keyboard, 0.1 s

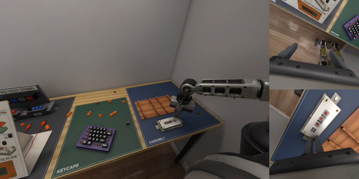R 251 440 348, 0 100 0, -91 0 41, 11. L -398 219 -13, 0 100 0, 88 0 48, 110. Base. Head -29 36. Camera 1299, 0 58 81, 100 0 0

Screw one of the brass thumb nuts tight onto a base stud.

R> e13 x5
